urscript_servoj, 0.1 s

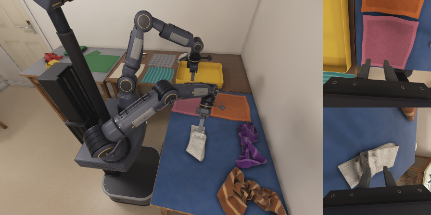R joints -41 82 -13 43 -26 100 56, 504 36 869, -15 -62 -77, -18 -75 64, 31. L joints 9 19 -6 92 -19 65 -12, 451 369 980, 0 0 -100, -7 -100 0, 33. Torso joints 491. Base. Camera 387 -501 1589, -13 68 -72, 99 13 -5
servoj([-0.7185, 1.4386, -0.2321, 0.7441, -0.4473, 1.7514, 0.9701]) # right
rq_move(183) # right
servoj([0.1642, 0.3313, -0.1131, 1.6020, -0.3342, 1.1337, -0.2081]) # left
rq_move(179) # left
set_torso([0.491])
set_base([0.000, 0.000, 0.0000])

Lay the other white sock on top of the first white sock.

servoj([-0.7244, 1.3562, -0.2191, 0.8010, -0.4304, 1.7170, 0.9734]) # right
rq_move(160) # right
